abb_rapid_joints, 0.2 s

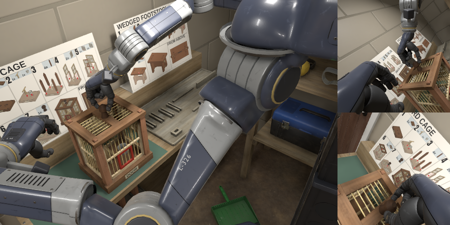R joints -7 88 -102 69 54 -63 74, 550 147 266, 4 0 -100, 96 27 4, 13, tips 17 28 124, 15 67 125, 7 45 70, -10 42 62, -22 41 56. L joints 67 56 -53 58 114 -90 -82, 518 356 307, 25 -51 -82, -36 73 -57, 34, tips 15 -22 124, 21 -71 126, 4 -71 126, -13 -72 122, -28 -74 109. Torso joints 755. Base. Camera -2 604 751, 44 -66 -61, -85 -52 -5
T_ROB_R: MoveAbsJ [-7.4,88.3,-101.8,68.7,53.7,-62.8,74.0], vmax, fine, tool0;
T_ROB_R: g_MoveTo 12.5;
T_ROB_R: Set_thumb [16.8,28.1,124.3];
T_ROB_R: Set_index [15.2,66.7,125.1];
T_ROB_R: Set_middle [6.6,44.7,69.6];
T_ROB_R: Set_ring [-10.2,42.0,62.3];
T_ROB_R: Set_little [-22.0,41.2,55.5];
T_ROB_L: MoveAbsJ [67.3,56.4,-52.8,58.0,113.8,-90.3,-82.2], vmax, fine, tool0;
T_ROB_L: g_MoveTo 34.5;
T_ROB_L: Set_thumb [14.6,-21.9,124.2];
T_ROB_L: Set_index [21.2,-71.3,125.5];
T_ROB_L: Set_middle [4.3,-71.4,125.6];
T_ROB_L: Set_ring [-13.0,-71.8,121.7];
T_ROB_L: Set_little [-27.8,-73.9,109.0];
Set_torso [755.2];
Set_base [0.0,0.0,0.0];

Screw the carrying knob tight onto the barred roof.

T_ROB_R: g_MoveTo 17.2;
T_ROB_R: Set_thumb [17.8,24.1,124.3];
T_ROB_R: Set_index [14.2,70.7,125.1];
T_ROB_R: Set_middle [6.5,44.6,68.8];
T_ROB_R: Set_ring [-10.2,42.0,62.5];
T_ROB_R: Set_little [-21.7,41.3,55.5];
T_ROB_L: g_MoveTo 34.9;
T_ROB_L: Set_thumb [14.8,-21.5,124.2];
T_ROB_L: Set_index [21.2,-71.2,125.5];
T_ROB_L: Set_middle [4.4,-71.5,125.6];
T_ROB_L: Set_little [-27.7,-73.9,109.0];
